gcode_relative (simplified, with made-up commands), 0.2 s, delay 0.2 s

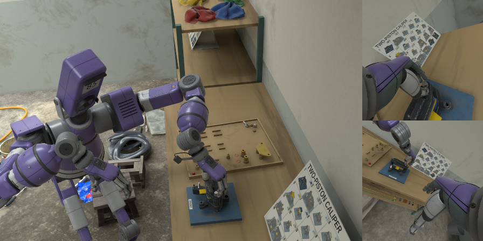R 481 -54 1089, 0 1 -100, 67 74 0, 96, tips 15 -12 123, 21 106 124, 4 106 125, -13 107 122. L 580 298 946, 6 2 -100, -93 -35 -6, 21, tips 15 -29 124, 24 -65 126, 6 -65 125, -10 -40 66. Base. Camera 1479 -371 2014, -71 43 -55, 56 83 -7

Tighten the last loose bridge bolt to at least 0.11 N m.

T2 G91 G1 X0.9 Y-0.3 Z-2.2 A-0.1 B0.1 C21.8 S20.9
